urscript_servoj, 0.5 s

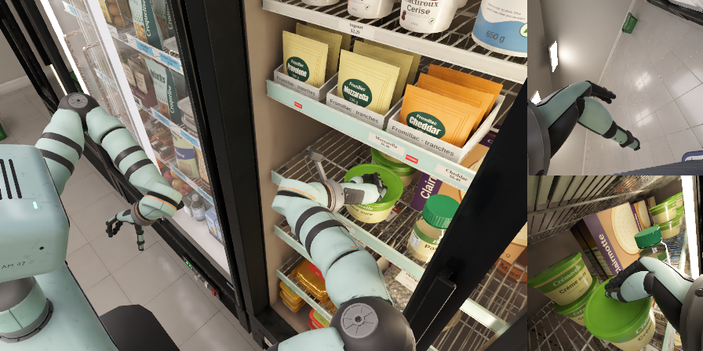R joints 113 55 -97 101 65 -102 -145, 666 -166 1152, 92 24 -32, 26 -97 0, 0, tips 12 35 105, 19 43 106, 5 43 105. L joints 108 65 -110 136 -104 124 -37, 240 261 947, -42 0 -91, 32 -93 -15, 80, tips 13 7 104, 17 -86 105, 3 -85 105. Torso joints 223. Camera 162 -391 1660, 48 55 -69, 72 -69 -5
servoj([1.9766, 0.9549, -1.6937, 1.7679, 1.1262, -1.7734, -2.5378]) # right
rq_move(255) # right
set_thumb([0.012, 0.035, 0.105]) # right
set_index([0.019, 0.043, 0.106]) # right
set_middle([0.005, 0.043, 0.105]) # right
servoj([1.8894, 1.1414, -1.9117, 2.3787, -1.8237, 2.1600, -0.6428]) # left
rq_move(3) # left
set_thumb([0.013, 0.007, 0.104]) # left
set_index([0.017, -0.086, 0.105]) # left
set_middle([0.003, -0.085, 0.105]) # left
set_torso([0.223])

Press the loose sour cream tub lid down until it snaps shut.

servoj([1.9561, 0.9448, -1.7035, 1.7579, 1.1188, -1.7562, -2.5401]) # right
set_thumb([0.013, 0.040, 0.103]) # right
set_index([0.018, 0.040, 0.105]) # right
set_middle([0.004, 0.041, 0.104]) # right
servoj([1.8964, 1.1373, -1.9134, 2.3665, -1.8216, 2.1671, -0.6571]) # left
rq_move(2) # left
set_index([0.017, -0.086, 0.106]) # left
set_torso([0.222])
